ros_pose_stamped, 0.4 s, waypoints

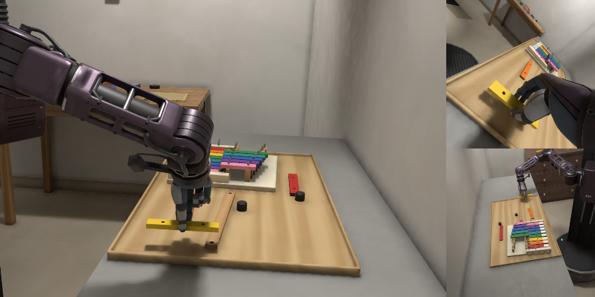R 57 -516 57, 0 0 -100, 83 56 0, 18, tips 13 23 104, 21 54 106, 5 54 105, -8 34 52, -17 34 46. Base. Camera -532 -981 401, 80 53 -27, 56 -83 4
pose: {position: {x: 0.0571, y: -0.5162, z: 0.0570}, orientation: {x: -0.469, y: -0.883, z: 0.002, w: 0.001}}
gripper: {position: 0.0176}
thumb: {thumb_x: 0.0129, thumb_y: 0.0235, thumb_z: 0.1043}
index: {index_x: 0.0207, index_y: 0.0537, index_z: 0.1057}
middle: {middle_x: 0.0052, middle_y: 0.0536, middle_z: 0.1055}
ring: {ring_x: -0.0084, ring_y: 0.0340, ring_z: 0.0517}
little: {little_x: -0.0174, little_y: 0.0338, little_z: 0.0462}
base: {forward: 0.0000, left: 0.0000, turn_left: 0.000}

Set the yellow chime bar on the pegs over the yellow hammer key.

pose: {position: {x: 0.1575, y: -0.4839, z: 0.0960}, orientation: {x: -0.480, y: -0.877, z: 0.000, w: 0.000}}
gripper: {position: 0.0026}
thumb: {thumb_x: 0.0136, thumb_y: 0.0354, thumb_z: 0.1010}
index: {index_x: 0.0196, index_y: 0.0478, index_z: 0.1042}
middle: {middle_x: 0.0049, middle_y: 0.0478, middle_z: 0.1035}
ring: {ring_x: -0.0084, ring_y: 0.0339, ring_z: 0.0500}
little: {little_x: -0.0174, little_y: 0.0337, little_z: 0.0444}
base: {forward: -0.0001, left: 0.0000, turn_left: 0.000}
